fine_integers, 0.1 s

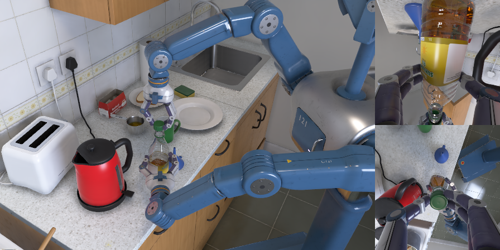R 608 -185 290, 0 0 -100, -89 45 0, 26, tips 0 -21 145, 12 19 146, -12 24 147. L 608 -173 141, -18 -98 1, 98 -18 0, 64, tips 0 45 145, 12 -36 146, -12 -36 147. Camera 765 667 942, -23 -76 -61, -97 26 4
60797,-18469,28956,-16429,26744,-27,2578,0,-2140,14506,1151,1936,14600,-1152,2361,14665,60795,-17265,14116,13357,11140,-13458,6401,0,4508,14483,1152,-3559,14633,-1151,-3647,14659

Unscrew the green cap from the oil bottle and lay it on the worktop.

58999,-21376,30648,-17018,26153,254,1132,0,160,13506,1151,315,14022,-1151,209,13901,60782,-17268,14268,13369,11106,-13420,4936,0,1863,14030,1151,-1413,14153,-1151,-1564,14233
